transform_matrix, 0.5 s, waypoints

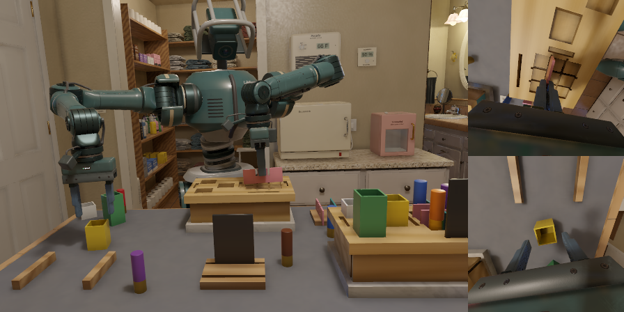R 430 -464 102, 0 0 -100, -21 -98 0, 62. L 448 -36 150, 2 5 -100, -92 39 0, 3. Base. Camera 1280 -406 365, -93 32 -18, 34 94 -4
right matrix: 0.978 -0.206 0.003 0.430 -0.206 -0.978 0.004 -0.464 0.002 -0.004 -1.000 0.102; gripper: 0.062
left matrix: -0.392 -0.920 0.019 0.448 -0.919 0.393 0.046 -0.036 -0.050 0.001 -0.999 0.150; gripper: 0.003
base: 0.000 0.000 0.000

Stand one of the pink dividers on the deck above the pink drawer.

right matrix: 0.978 -0.206 0.002 0.430 -0.206 -0.978 0.004 -0.464 0.002 -0.004 -1.000 0.102
left matrix: -0.393 -0.919 0.018 0.448 -0.918 0.393 0.043 -0.038 -0.047 0.000 -0.999 0.140; gripper: 0.000
